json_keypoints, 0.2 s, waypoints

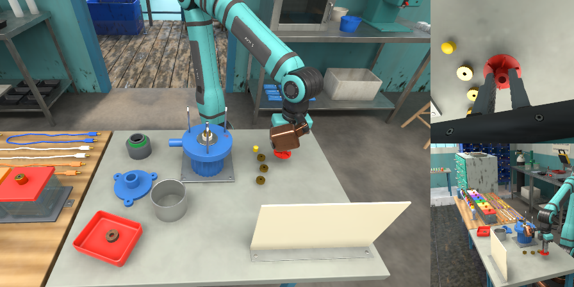R 365 200 61, 0 0 -100, 0 100 0, 20. Camera 927 -60 582, -75 4 -66, 4 100 2
{"arm": {"points": [364.8, 200.0, 181.5, 364.7, 180.2, 61.5, 364.6, 219.8, 61.5]}}

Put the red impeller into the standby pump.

{"arm": {"points": [365.9, 185.9, 249.9, 365.8, 170.6, 129.9, 365.7, 201.0, 129.9]}}
